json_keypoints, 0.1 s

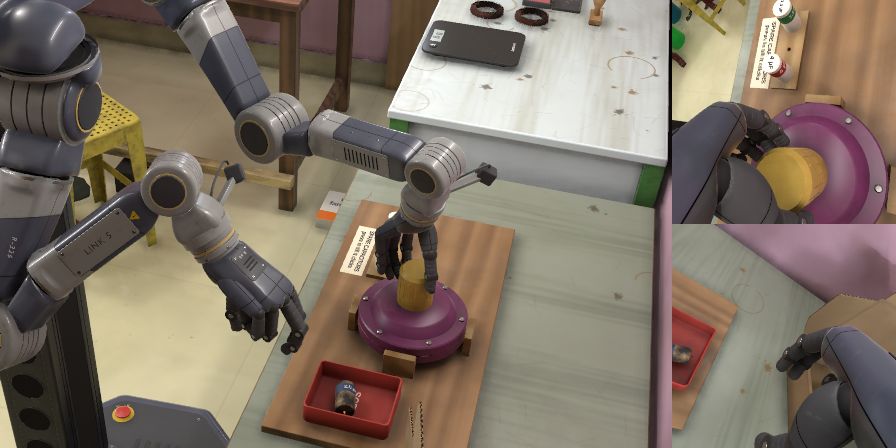R 366 -276 247, 0 0 -100, 97 -23 0, 60, tips 15 9 124, 23 84 126, 6 84 125, -10 40 66, -21 39 59. L 539 15 135, 21 -27 -94, 57 -75 34, 64, tips 15 -7 124, 21 -86 125, 4 -86 125, -13 -86 122, -27 -87 110. Base. Camera 599 -1160 1123, -13 78 -61, 98 19 4
{"right": {"points": [365.9, -275.4, 367.1, 326.7, -266.3, 247.1, 405.0, -284.8, 247.1], "thumb": [14.7, 8.8, 124.1], "index": [23.2, 84.3, 125.6], "middle": [6.2, 84.1, 125.1], "ring": [-9.7, 40.2, 65.9], "little": [-21.4, 39.5, 59.1]}, "left": {"points": [513.6, 47.4, 247.8, 562.7, -16.5, 149.5, 515.1, 46.3, 120.7], "thumb": [14.9, -7.4, 124.3], "index": [21.2, -86.1, 125.4], "middle": [3.9, -86.4, 125.2], "ring": [-12.8, -86.1, 121.6], "little": [-27.3, -86.6, 110.0]}, "base": [0.0, 0.0, 0.000]}

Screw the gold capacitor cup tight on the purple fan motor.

{"right": {"points": [365.9, -275.6, 367.1, 326.8, -266.4, 247.1, 404.8, -284.9, 247.1], "thumb": [14.7, 8.9, 124.2], "index": [23.2, 84.5, 125.6], "middle": [6.3, 84.1, 125.1], "ring": [-9.7, 40.2, 66.0], "little": [-21.2, 39.5, 58.5]}, "left": {"points": [514.2, 48.9, 247.5, 556.9, -8.5, 145.9, 520.8, 40.0, 123.8], "thumb": [15.4, -22.6, 123.3], "index": [20.7, -78.6, 125.4], "middle": [3.8, -82.8, 125.2], "ring": [-12.8, -81.7, 121.6], "little": [-27.5, -83.3, 109.3]}, "base": [0.1, 0.0, 0.000]}
